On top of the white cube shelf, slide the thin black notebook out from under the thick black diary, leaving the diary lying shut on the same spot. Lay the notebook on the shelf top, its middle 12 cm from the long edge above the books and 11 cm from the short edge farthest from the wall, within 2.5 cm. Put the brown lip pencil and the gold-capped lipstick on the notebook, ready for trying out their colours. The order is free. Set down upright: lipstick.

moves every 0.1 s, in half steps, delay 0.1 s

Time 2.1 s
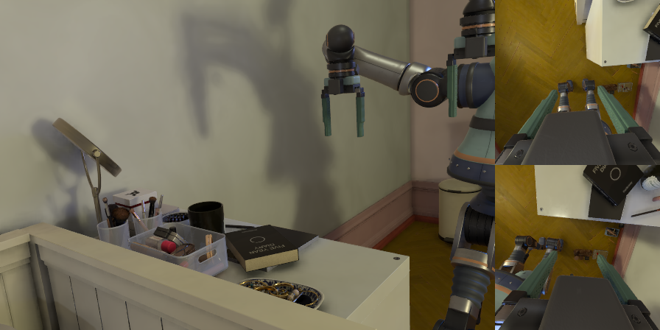C512 R559544522499600500425500566080e572491593 L608530455500600500424500565080e675481433

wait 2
R503500495496502498500
R505502489494508495500
R510504483488512492500e502506505
R515504474484516488500e502508510
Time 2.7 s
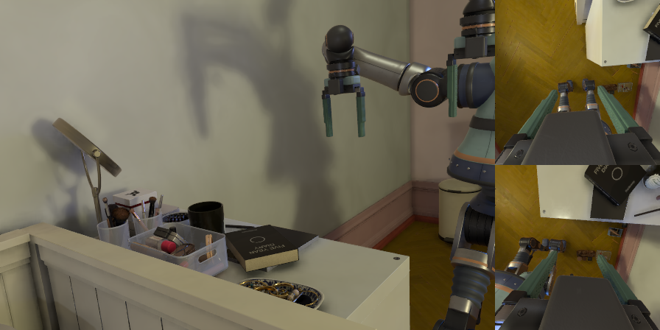C512 R560545520503600495428506569080e572492593 L608530455500600500424500565080e675481433

R519500465478522485500e500512509
R520498459474526481500e501516512
R523494451470532475500e502518514
R523486442468538469500e500522513
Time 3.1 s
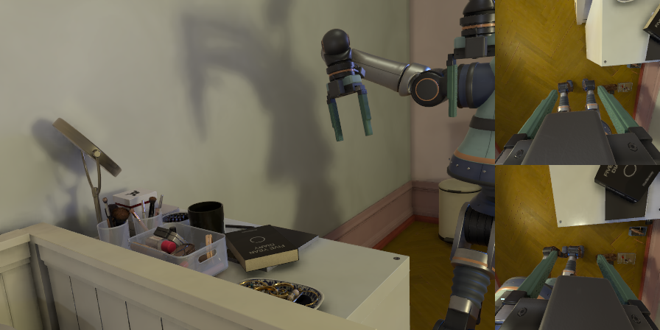C512 R565544511515595474446530579080e572495596 L608529455500600500424500565080e675481433

R522478435465542463500e500524513
R522468431463544458500e501528516
R518454426462548451500e498530513
R510444425461552442500e497536512
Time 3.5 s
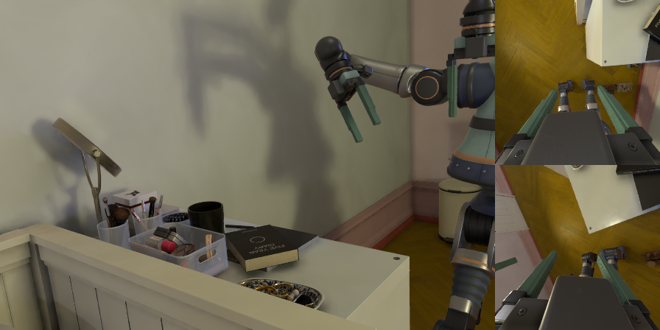C512 R570537496529577443489562578080e572501599 L608530455500600500424500565080e675481433

R497432428460554434500e497540512
R485422430460556426500e496542509
R469414436460556417500e495544506
R453412444462554408500
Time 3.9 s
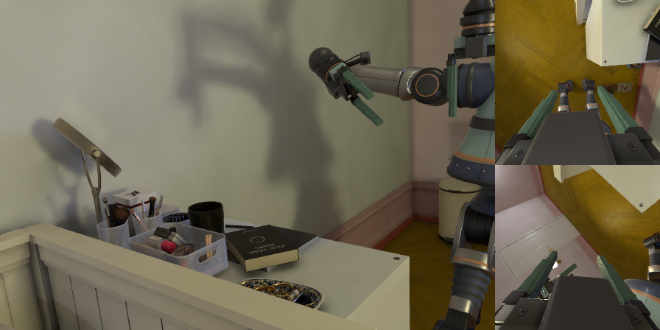C512 R567521481531538413555567549080e571509601 L608530455500600500424500565080e675481433

R435414455463554400500
R419426466466550395500
R404440474465548388500
R391460483465544383500
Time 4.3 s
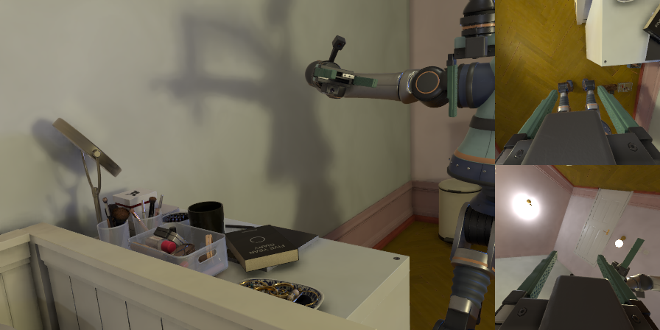C512 R550504473507496400600507507080e569517600 L608530455500600500424500565080e675481433

R383482490464540376500
R383510495466538373500
R392540495469536370500
R405570494471534371500
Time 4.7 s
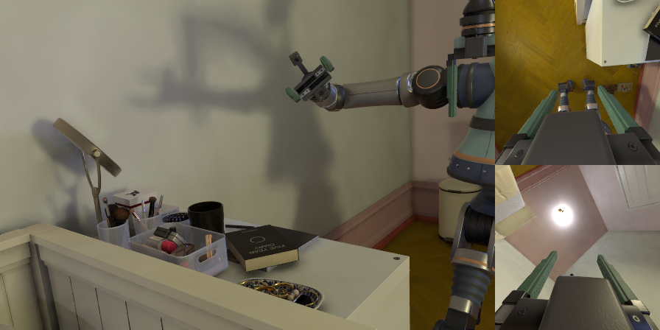C512 R525506472466485407560420491080e566526595 L608530455500600500424500565080e675481433

R424598492475534372500e482530465
R447620490478536370500e481520462
R475624488483536374500e480512459
R497614488487534383500e480506455
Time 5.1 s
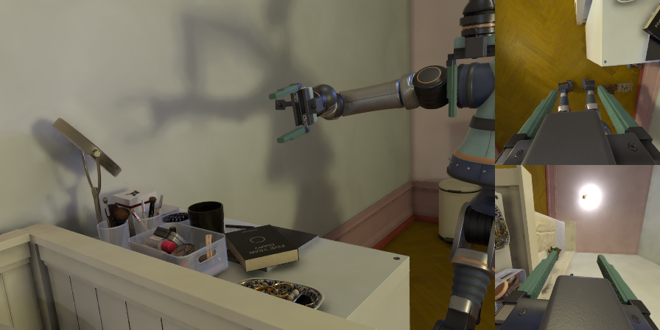C512 R513530469444519420466406503080e562531586 L608530455500600500424500565080e675481433

R509580491489528397500e482494463
R512538494487522416500e487486472
R508506497485520429500e489480477
R505498503492518438500e490474480
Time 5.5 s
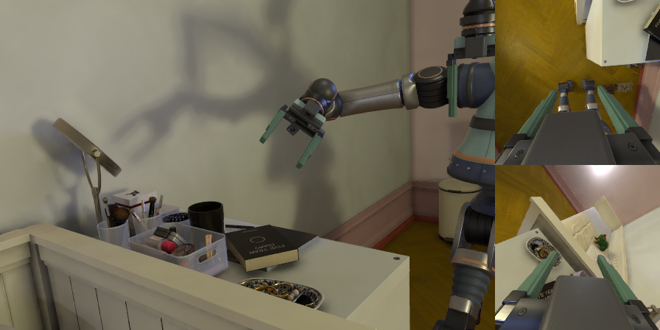C512 R515541467453548426416450521080e559528579 L608529455500600500424500565080e675481433

R503512517509516449500e490472480
R501532534529512463500e490474475
R503542546539506474500e492482476
R507540550542500482500e492484479
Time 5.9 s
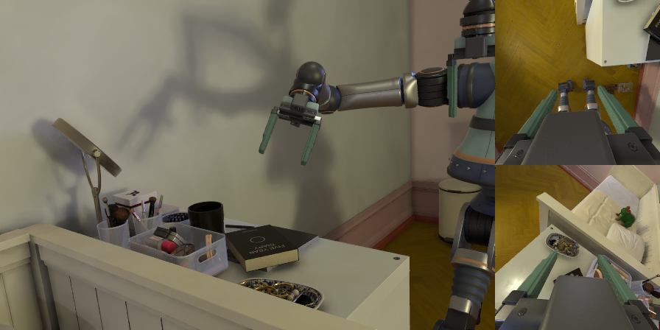C512 R515546474464572441407473523080e557523575 L608529455500600500424500565080e675481433

R510536554543498485500e492484479
R511528552539498488500e493486481
R512520550536498489500e496486485
R514512549532496489500e496486485 Le503496499
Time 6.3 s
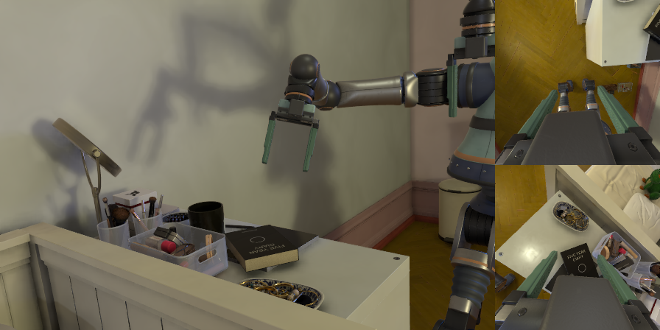C512 R517553485473590465404476514080e556520571 L608529455500600500424500565080e675480433

R514508544528496489500e499486488
R512506539525496490500
R511500532521498492500
R511500528519498493500
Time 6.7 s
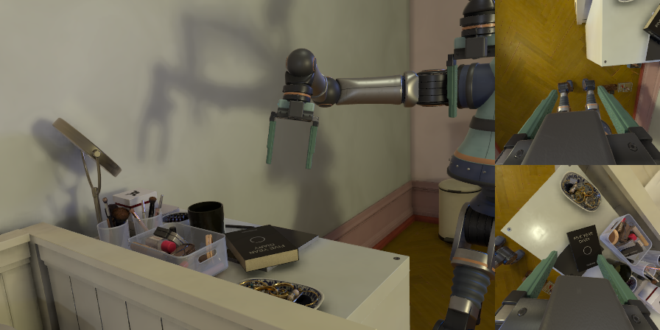C512 R520554494480596483402481507080e556518569 L608530455500600500424500565080e675481433

R509498522514498494500
R506498516509498495500
R505500509505500498500
R503500504503500499500
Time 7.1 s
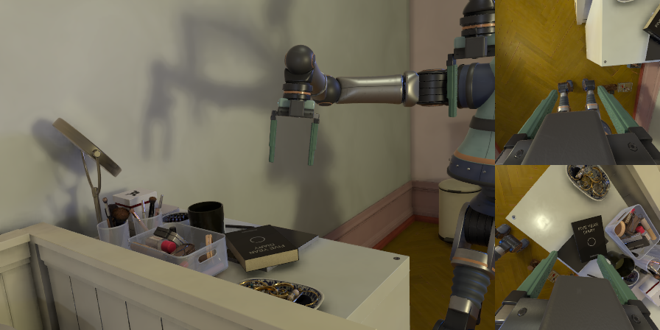C512 R522554498484598490401484505080e555517568 L608530455500600500424500565080e675481433

R500500500
hold
hold
R500500500500500500460
R500500500500500500460
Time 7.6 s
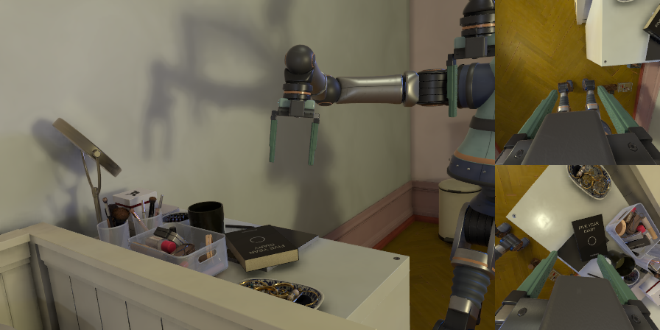C512 R522554498484598490401484504075e555517567 L608530455500600500424500565080e675481433

R500500500500500500460
R500500500500500500460
R500500500500500500460
R500500500500500500460
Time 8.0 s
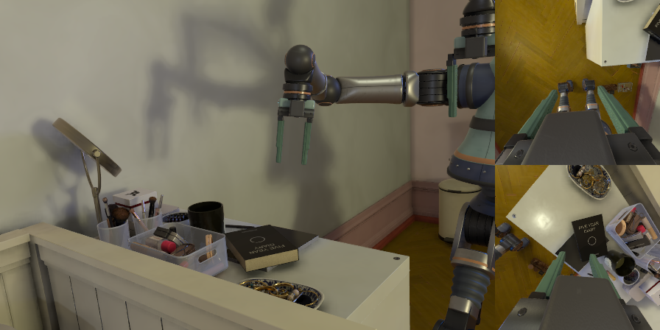C512 R522554498484598490401484504039e555517567 L608530455500600500424500565080e675481433

R500500500500500500461
hold
hold
hold
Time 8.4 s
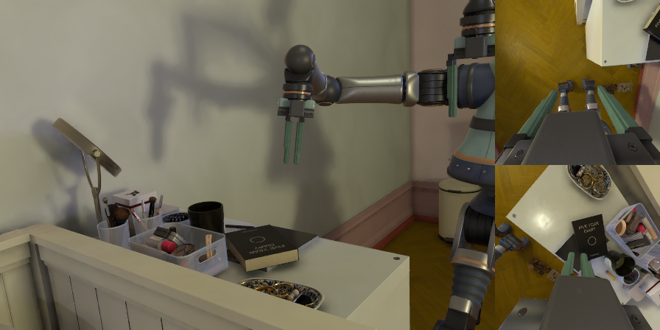C512 R522554498484598490401484504003e555517567 L608530455500600500424500565080e675481433

hold
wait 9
R500502500 L500502500
R500508500e500504500 L500508500e499508497
R500520500e500516500 L500520500e499520497
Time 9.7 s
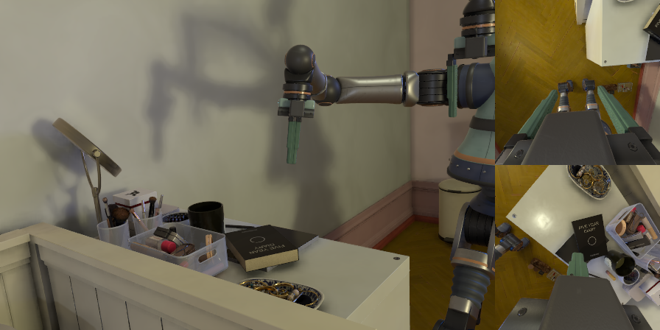C512 R522554498484598490401484504000e555517567 L608530455500600500424500565080e675481433

R500532500e500530500 L500532500e500532500
R500544500e500540500 L500542500e500540500
R500550500e501542503 L500550500e499544497
R500546500e499540502 L500546500e499542497
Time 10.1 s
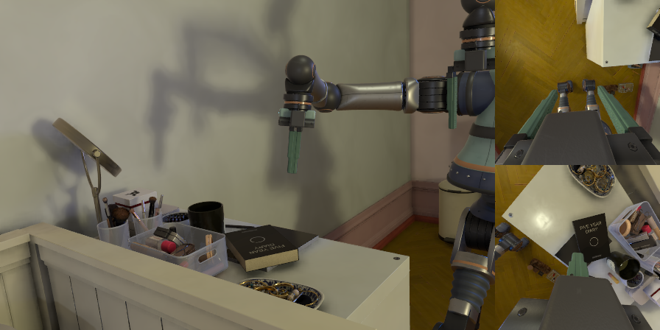C512 R522562498484598490401484504000e556525568 L608538455500600500424500565080e675490433

R500540500e500540500 L500540500e500540500
R500538500e500540500 L500538500e500540500
R500540500e500540500 L500540500e500540500
R500538500e500538500 L498538499e500538500
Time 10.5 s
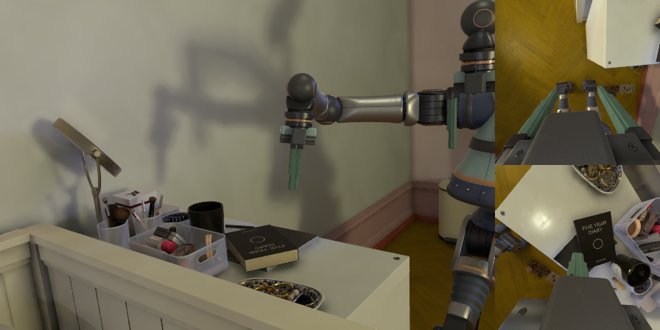C512 R522572498484598490401484504000e556534568 L608548455500600500424500565080e675499433

R500534500e500538500 L500534500e499536502
R500536500e500538500 L500536500e500538500
R500538500e500538500 L500538500e500538500
R500538500e500538500 L500538500e500538500
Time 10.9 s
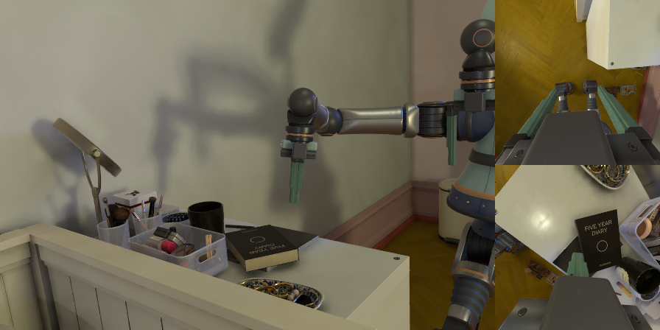C512 R522580498484598490401484504000e556543568 L608556455500600500424500565080e675507433

R500538500e500538500 L500538500e500538500
R500538500e500538500 L500538500e500538500
R500538500e500538500 L500538500e500538500
R500538500e500538500 L500538500e500538500
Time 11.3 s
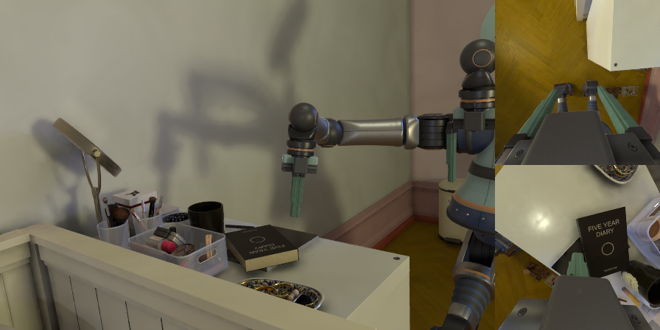C512 R522589498484598490401484504000e556551568 L608565455500600500424500565080e675516433

R500532500e501536498 L500532500e501536503
R500520500e499530497 L500520500e500528504
L500508500e500514504
hold
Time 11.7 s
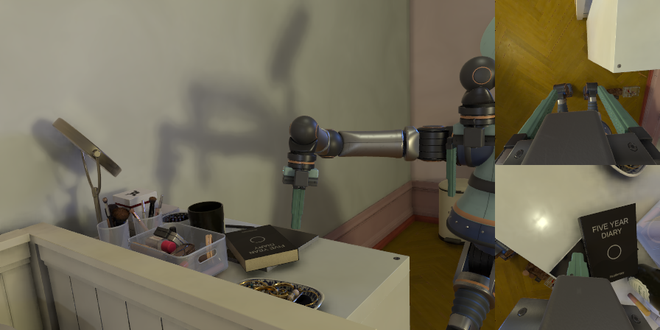C512 R522594498484598490401484504000e555558567 L608570455500600500424500565080e675522433

hold
hold
hold
R498508499
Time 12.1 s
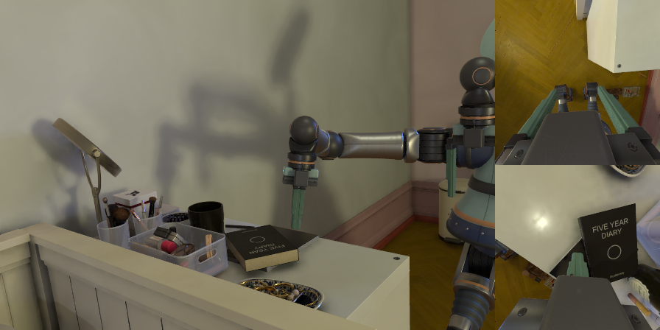C512 R522594498484598490401484504000e555557567 L608570455500600500424500565080e675522433

R495514497
R493522497
R493530497
R492532498
